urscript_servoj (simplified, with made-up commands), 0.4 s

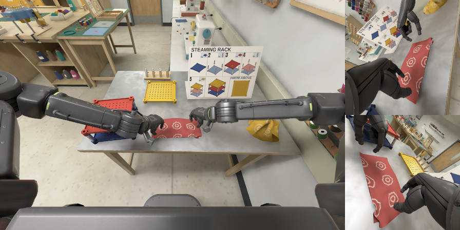R joints 96 50 -121 123 42 -37 62, 462 -109 72, 2 6 -100, 80 59 5, 17, tips 12 19 105, 12 61 106, 5 36 62, -8 33 55, -18 32 50. L joints 100 40 -127 131 28 -48 83, 423 66 73, 6 -1 -100, -80 60 -6, 18, tips 12 -18 105, 13 -61 106, 6 -36 62, -8 -34 56, -18 -33 50. Torso joints 702. Base. Head 0 52. Camera 129 0 565, 61 0 -79, 0 -100 0
right: servoj([1.6763, 0.8806, -2.1140, 2.1404, 0.7247, -0.6499, 1.0801])
right: rq_move(200)
right: set_thumb([0.012, 0.019, 0.105])
right: set_index([0.012, 0.061, 0.106])
right: set_middle([0.005, 0.036, 0.062])
right: set_ring([-0.008, 0.033, 0.055])
right: set_little([-0.018, 0.032, 0.050])
left: servoj([1.7426, 0.7061, -2.2166, 2.2815, 0.4873, -0.8368, 1.4403])
left: rq_move(198)
left: set_thumb([0.012, -0.018, 0.105])
left: set_index([0.013, -0.061, 0.106])
left: set_middle([0.006, -0.036, 0.062])
left: set_ring([-0.008, -0.034, 0.056])
left: set_little([-0.018, -0.033, 0.050])
set_torso([0.702])
set_base([0.000, 0.000, 0.0000])
set_head([-0.0010, 0.9068])

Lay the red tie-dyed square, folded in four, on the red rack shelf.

right: servoj([1.7552, 0.7863, -2.1857, 2.0005, 0.9878, -0.4724, 0.8011])
right: set_middle([0.005, 0.036, 0.063])
right: set_little([-0.017, 0.032, 0.050])
left: servoj([1.7870, 0.6699, -2.2381, 2.2247, 0.5841, -0.6867, 1.2908])
left: rq_move(199)
left: set_little([-0.017, -0.033, 0.050])
